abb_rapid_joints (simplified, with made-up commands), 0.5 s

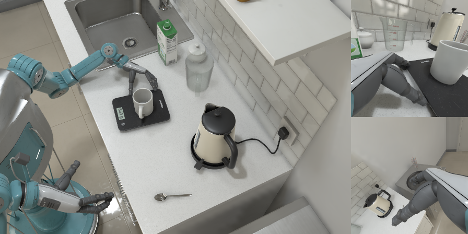R joints 93 29 -30 106 65 -99 108, 516 -99 1359, 23 83 -50, 91 -37 -20, 96, tips 15 -12 123, 21 106 124, 4 106 125. L joints -6 22 55 103 76 -76 5, 376 493 928, 42 -64 -64, -86 -50 -8, 94, tips 16 8 124, 22 -102 126, 3 -101 126. Torso joints 320. Camera 825 -370 2197, -18 52 -84, 94 33 0
T_ROB_R: MoveAbsJ [93.4,28.8,-30.2,105.8,64.5,-99.2,107.9], v10, fine, tool0;
T_ROB_R: g_MoveTo 96.0;
T_ROB_R: Set_thumb [15.0,-12.0,123.1];
T_ROB_R: Set_index [21.2,105.6,124.3];
T_ROB_R: Set_middle [4.0,106.3,125.3];
T_ROB_L: MoveAbsJ [-6.0,22.4,55.1,103.3,76.1,-75.5,5.2], v10, fine, tool0;
T_ROB_L: g_MoveTo 94.0;
T_ROB_L: Set_thumb [16.0,7.9,124.4];
T_ROB_L: Set_index [22.1,-101.8,125.6];
T_ROB_L: Set_middle [3.2,-100.6,125.7];
Set_torso [319.9];

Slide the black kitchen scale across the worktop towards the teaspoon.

T_ROB_R: MoveAbsJ [93.3,28.8,-30.1,105.8,64.5,-99.1,107.8], v10, fine, tool0;
T_ROB_L: MoveAbsJ [-6.2,17.0,48.8,112.7,69.5,-73.0,12.0], v150, fine, tool0;
T_ROB_L: g_MoveTo 85.3;
T_ROB_L: Set_thumb [15.4,1.9,125.2];
T_ROB_L: Set_index [20.5,-98.6,125.9];
T_ROB_L: Set_middle [4.1,-99.0,125.6];
